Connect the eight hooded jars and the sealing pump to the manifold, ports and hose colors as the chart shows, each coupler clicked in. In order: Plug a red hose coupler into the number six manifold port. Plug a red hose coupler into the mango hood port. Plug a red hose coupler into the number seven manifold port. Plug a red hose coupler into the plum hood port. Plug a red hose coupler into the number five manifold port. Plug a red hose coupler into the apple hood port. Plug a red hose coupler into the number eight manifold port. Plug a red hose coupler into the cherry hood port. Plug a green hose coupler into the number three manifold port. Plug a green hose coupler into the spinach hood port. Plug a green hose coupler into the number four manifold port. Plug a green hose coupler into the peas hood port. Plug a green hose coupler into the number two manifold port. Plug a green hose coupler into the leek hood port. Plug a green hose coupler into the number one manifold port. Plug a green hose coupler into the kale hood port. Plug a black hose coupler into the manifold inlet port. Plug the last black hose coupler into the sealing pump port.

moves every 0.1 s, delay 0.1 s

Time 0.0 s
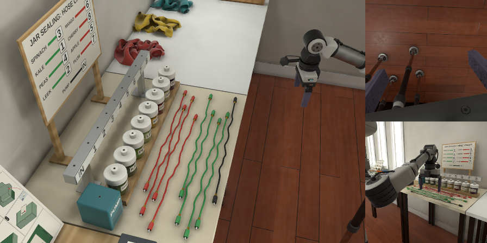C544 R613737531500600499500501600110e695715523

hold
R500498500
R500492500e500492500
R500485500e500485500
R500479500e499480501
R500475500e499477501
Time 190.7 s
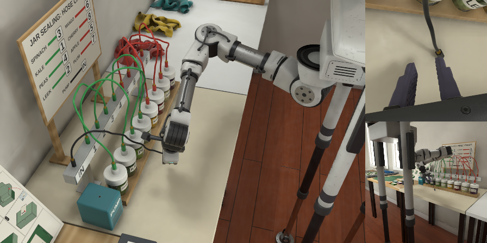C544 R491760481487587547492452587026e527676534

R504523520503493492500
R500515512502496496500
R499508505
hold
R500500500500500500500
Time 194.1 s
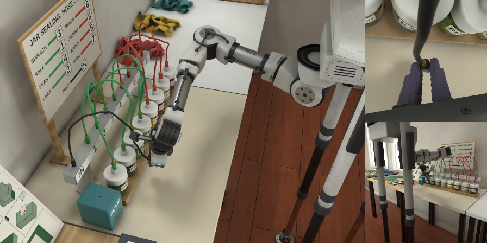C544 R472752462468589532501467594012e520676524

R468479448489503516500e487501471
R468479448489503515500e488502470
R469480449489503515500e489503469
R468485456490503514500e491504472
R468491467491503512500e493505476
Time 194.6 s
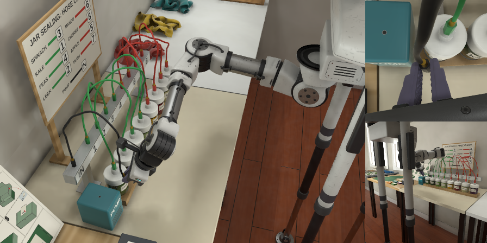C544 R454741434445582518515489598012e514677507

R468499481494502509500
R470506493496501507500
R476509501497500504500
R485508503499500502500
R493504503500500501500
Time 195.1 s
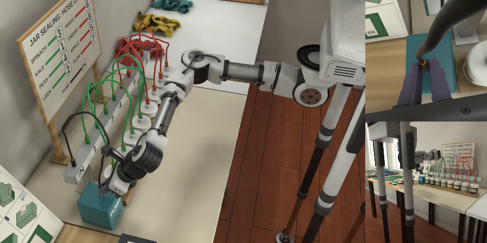C544 R440741427436576512518500598012e512681502

hold
hold
hold
hold
hold
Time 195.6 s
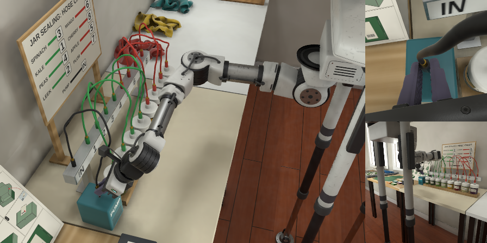C544 R438742428435575512518500598012e512682502

hold
hold
R499502500
R499506500500500501500
R499509500
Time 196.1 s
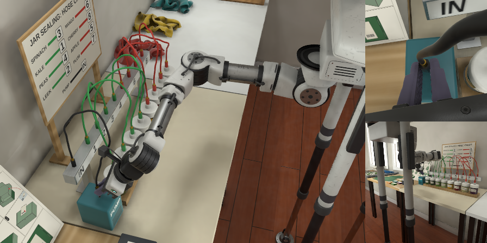C544 R438744428435575512518500598012e512683502

R499511500
R500512500e499503501
R500513500e499503501
R499514500e500506500
R499514500e500507500
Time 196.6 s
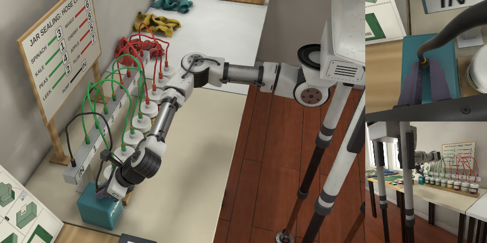C544 R438747428433574512518500598012e512685501

Re500505500
hold
R499504500
R499500500
R499499500
hold
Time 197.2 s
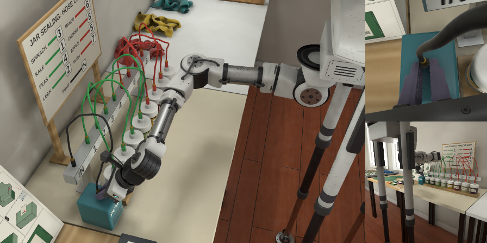C544 R438748428435575512518500598012e512685501

hold
R499499500499500500514
hold
hold
hold
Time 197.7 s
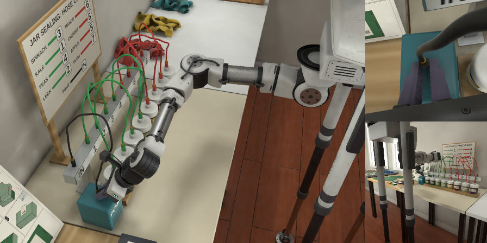C544 R438748428435575512518500598020e512685502

hold
hold
hold
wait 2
R506499499
R515497497
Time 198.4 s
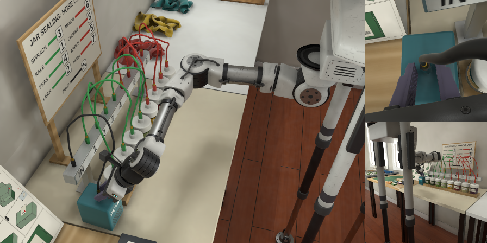C544 R438748428435575512518500598026e512685502

R528493495e501492504
R539489493e502487506
R546486492e502487505
R547485492501500500500e501489502
R537487494
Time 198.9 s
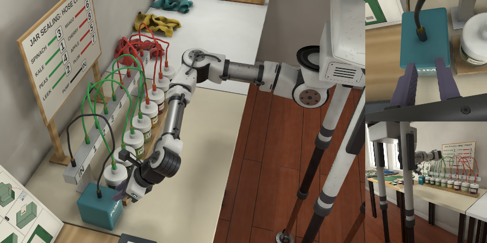C544 R454743424435575511518501598026e513681504

R524492496
R512497498
hold
hold
hold
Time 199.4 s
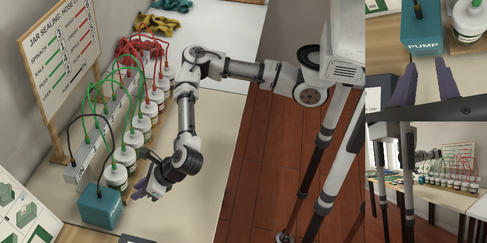C544 R466739422435575512518500598026e513679504

hold
hold
hold
hold
hold
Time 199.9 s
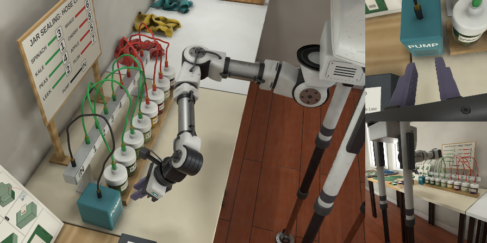C544 R466739422435575512518500598026e513679504

hold
hold
hold
hold
hold
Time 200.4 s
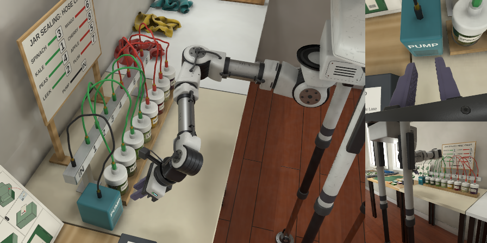C544 R466739422435575512518500598026e513679504

done
